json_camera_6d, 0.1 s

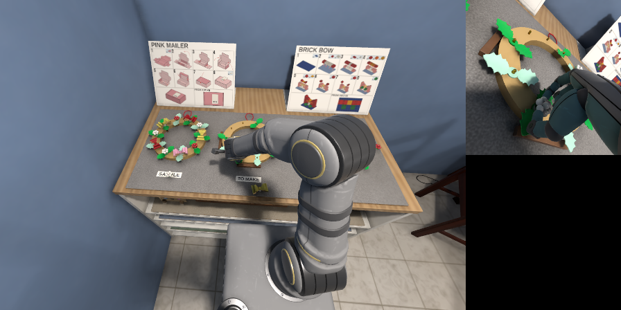R 36 6 757, 0 58 82, 39 -75 53, 11, tips 15 23 90, 15 55 91, 6 38 53. Base. Camera 1503, 0 -58 -81
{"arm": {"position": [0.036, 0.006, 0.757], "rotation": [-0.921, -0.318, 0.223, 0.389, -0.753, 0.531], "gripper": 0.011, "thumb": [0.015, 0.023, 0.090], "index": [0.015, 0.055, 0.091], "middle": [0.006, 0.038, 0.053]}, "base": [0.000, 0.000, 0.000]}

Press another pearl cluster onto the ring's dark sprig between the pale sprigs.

{"arm": {"position": [0.036, 0.003, 0.754], "rotation": [-0.922, -0.316, 0.225, 0.388, -0.751, 0.534], "gripper": 0.000, "thumb": [0.015, 0.026, 0.089], "index": [0.015, 0.052, 0.090], "middle": [0.006, 0.038, 0.053]}, "base": [0.000, 0.000, 0.000]}
